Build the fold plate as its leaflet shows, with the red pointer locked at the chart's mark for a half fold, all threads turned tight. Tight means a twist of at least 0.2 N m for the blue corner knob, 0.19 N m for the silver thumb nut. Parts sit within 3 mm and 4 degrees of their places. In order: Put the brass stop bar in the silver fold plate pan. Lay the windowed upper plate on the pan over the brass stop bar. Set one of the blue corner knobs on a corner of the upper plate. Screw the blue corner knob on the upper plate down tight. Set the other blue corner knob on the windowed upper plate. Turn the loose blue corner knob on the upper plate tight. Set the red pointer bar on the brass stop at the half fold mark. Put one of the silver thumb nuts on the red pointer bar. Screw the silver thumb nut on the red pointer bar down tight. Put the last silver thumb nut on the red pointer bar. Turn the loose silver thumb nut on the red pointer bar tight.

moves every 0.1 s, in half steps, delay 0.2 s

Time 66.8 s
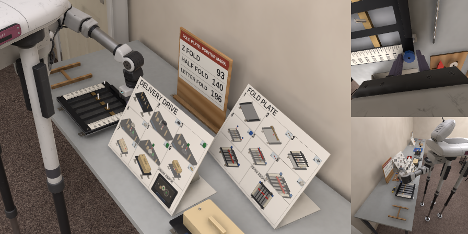C537 R467775614501600500563499577035e391688656

R499502498500382500500e488534499
R500500500500382500500
R500500500499380498500
R500502500500380500500
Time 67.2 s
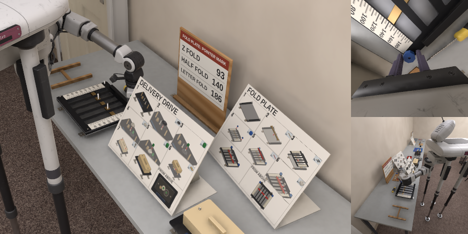C537 R468775614501600500493500600035e390693656

R500500500500382500500
R498500501500382500500
R498500501500388500465
R500500500500416500500
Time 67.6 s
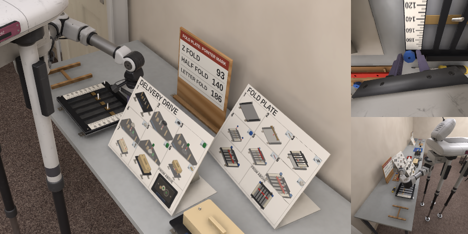C537 R468775614500600500420500560035e388699655

R500502500500452500500
R500500500500480500500
hold
hold
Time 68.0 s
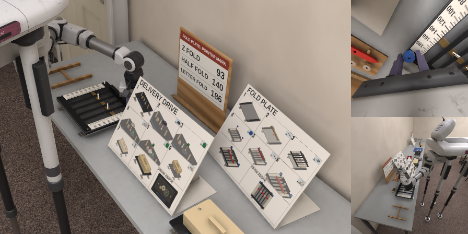C537 R468775614501600500400501503028e387704654

hold
hold
R500500500500544500500
R500500500500588500500
R500500500500608500500
